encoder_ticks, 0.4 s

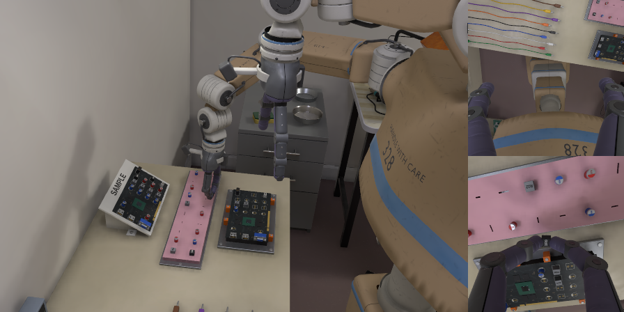R joints 88 48 -115 83 -62 1 -120, 402 -405 63, 1 0 -100, -42 -91 0, 7, tips 0 -12 146, 0 12 146. L joints 158 -16 -133 74 -31 78 -72, 347 9 470, 0 0 -100, 0 -100 0, 126, tips 0 75 146, 0 -74 147. Torso joints 571. Base. Camera 493 626 848, -12 -83 -54, -99 11 6
3046,2594,734,2990,1342,2062,687,7,0,-12,146,0,12,146,3846,1872,534,2894,1693,2930,1228,126,0,75,146,0,-74,147,571,0,0,2048

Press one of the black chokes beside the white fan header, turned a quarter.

3010,2769,783,3216,1312,1951,1263,0,0,-4,142,0,-1,141,3845,1872,534,2895,1692,2929,1227,126,0,75,146,0,-74,147,571,0,0,2048
